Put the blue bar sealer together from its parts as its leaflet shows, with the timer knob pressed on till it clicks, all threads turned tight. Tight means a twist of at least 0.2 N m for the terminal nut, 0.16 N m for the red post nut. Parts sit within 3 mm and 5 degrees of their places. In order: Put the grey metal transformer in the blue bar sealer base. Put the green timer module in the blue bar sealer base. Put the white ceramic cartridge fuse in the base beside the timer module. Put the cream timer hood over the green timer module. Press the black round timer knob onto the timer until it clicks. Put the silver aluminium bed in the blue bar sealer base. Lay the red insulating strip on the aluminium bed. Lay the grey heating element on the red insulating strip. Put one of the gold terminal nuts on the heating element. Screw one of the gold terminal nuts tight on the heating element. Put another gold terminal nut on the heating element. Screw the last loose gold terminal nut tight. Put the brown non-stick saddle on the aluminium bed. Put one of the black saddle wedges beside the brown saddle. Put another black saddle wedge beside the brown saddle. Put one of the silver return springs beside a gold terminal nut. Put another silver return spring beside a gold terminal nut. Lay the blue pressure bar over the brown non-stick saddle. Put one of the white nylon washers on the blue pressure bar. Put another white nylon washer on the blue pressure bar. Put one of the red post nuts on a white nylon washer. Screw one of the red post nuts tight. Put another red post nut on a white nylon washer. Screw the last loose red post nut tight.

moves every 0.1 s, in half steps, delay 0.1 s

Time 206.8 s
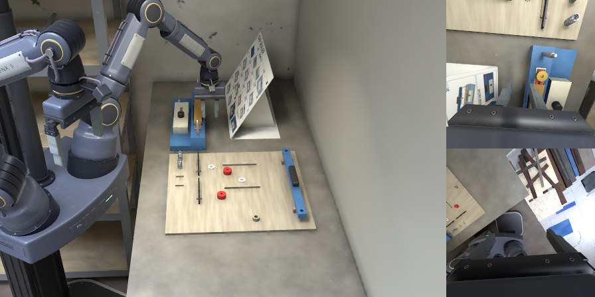C534 R424660480500600500454500411110e355634496 L489763682500600499400500497036e439651657

L525502380
L517502376
L509502373
L497502378500500500500
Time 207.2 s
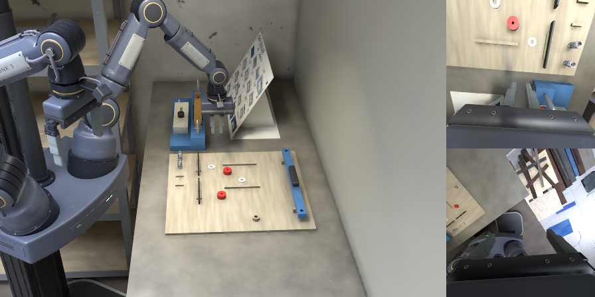C534 R424660480500600500454500411110e355634496 L495764656500600499400500496019e442648649

L487502377
L473502380
L463502378
L455502383
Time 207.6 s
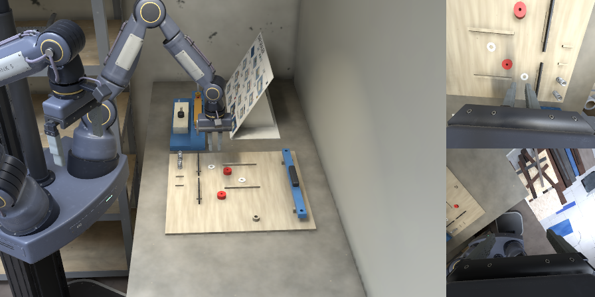C534 R424660480500600500454500411110e355634496 L492765630500600500400500496019e444645642

L451502385
L452504391
L457506403
L471518432
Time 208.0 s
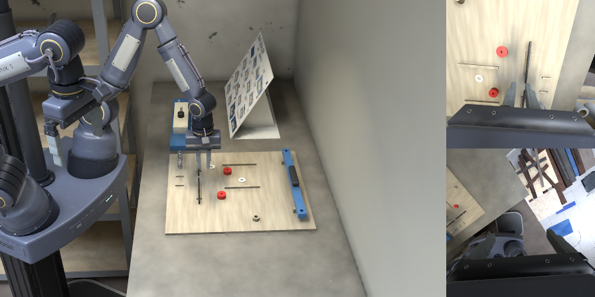C534 R424660480500600500454500411110e355634496 L483766606500600500400500496019e445643634

L483526463500498500500
L491520487
hold
hold
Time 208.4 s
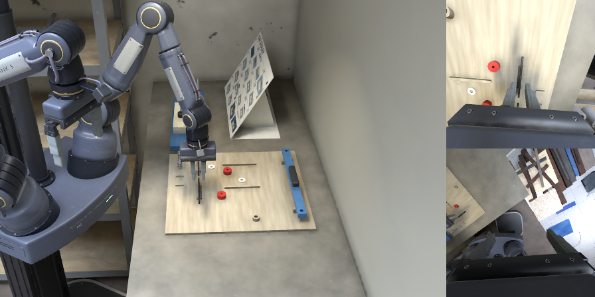C534 R424660480500600500454500411110e355634496 L480770599500600500400500496019e450645628

hold
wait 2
L500498500
hold
L500500502
